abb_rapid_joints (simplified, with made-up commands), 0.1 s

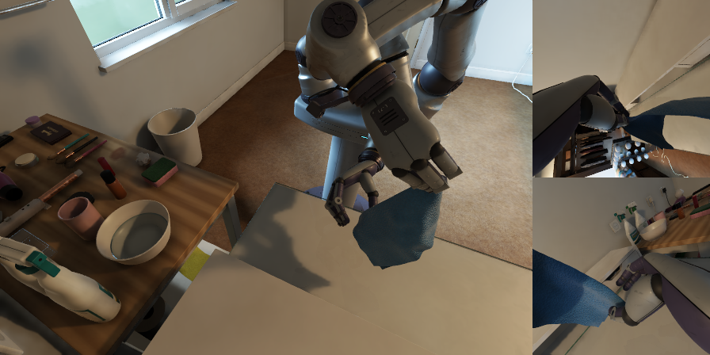R joints -52 71 95 65 -71 41, 539 164 857, 78 52 -34, 56 -82 4, 44, tips 17 22 136, 25 82 138, 6 82 138, -15 82 133. L joints -25 45 76 -72 93 58, 579 242 1065, -36 62 -69, -86 -51 -1, 0, tips 16 -46 138, 23 -59 139, 5 -57 139, -12 -53 133. Camera 924 191 1358, -56 -40 -73, -54 84 -5
T_ROB_R: MoveAbsJ [-51.9,70.6,94.6,65.1,-71.5,41.4], v10, fine, tool0;
T_ROB_R: g_MoveTo 43.5;
T_ROB_R: Set_thumb [16.6,21.7,136.4];
T_ROB_R: Set_index [25.2,81.7,138.1];
T_ROB_R: Set_middle [5.5,81.8,137.6];
T_ROB_R: Set_ring [-14.6,82.0,133.4];
T_ROB_L: MoveAbsJ [-25.5,44.5,76.4,-72.2,92.6,57.8], v10, fine, tool0;
T_ROB_L: g_MoveTo 0.0;
T_ROB_L: Set_thumb [15.9,-46.1,137.8];
T_ROB_L: Set_index [23.0,-58.8,139.1];
T_ROB_L: Set_middle [5.5,-56.5,138.9];
T_ROB_L: Set_ring [-11.9,-52.8,133.5];

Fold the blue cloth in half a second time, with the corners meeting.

T_ROB_R: MoveAbsJ [-51.9,70.5,94.6,65.0,-71.5,41.5], v10, fine, tool0;
T_ROB_R: g_MoveTo 36.5;
T_ROB_R: Set_thumb [16.6,26.7,136.4];
T_ROB_R: Set_index [25.2,76.7,138.1];
T_ROB_R: Set_middle [5.5,76.8,137.6];
T_ROB_R: Set_ring [-14.6,78.0,133.4];
T_ROB_L: Set_thumb [20.2,-80.4,122.2];
T_ROB_L: Set_index [20.9,-37.3,129.6];
T_ROB_L: Set_middle [5.5,-45.5,132.9];
T_ROB_L: Set_ring [-12.3,-52.7,133.5];
